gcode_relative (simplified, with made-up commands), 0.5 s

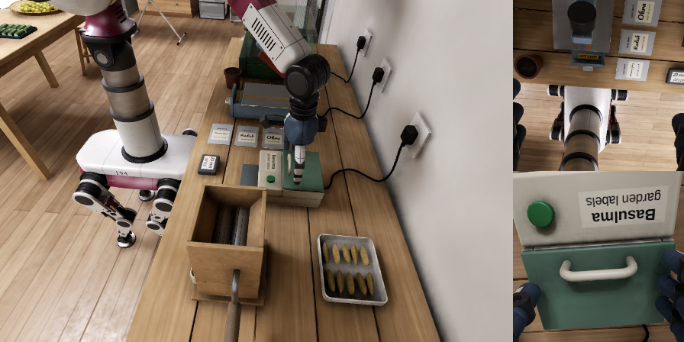R 644 -371 901, 5 1 -100, -2 100 1, 103, tips 0 -61 145, 23 62 147, 0 60 147, -23 60 147. L 459 -40 1192, 0 0 -100, 0 -100 0, 126, tips 0 76 145, 23 -74 147, 0 -74 147, -23 -74 147. Camera 554 -898 1391, -2 70 -72, 100 7 4

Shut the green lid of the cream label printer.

T1 G91 G1 X-48.8 Y-0.6 Z76.4 A0.0 B-1.2 C0.0 S109.9
T1 M100 (thumb) 0.0 1.4 1.1
T1 M100 (index) 0.0 -3.5 1.0
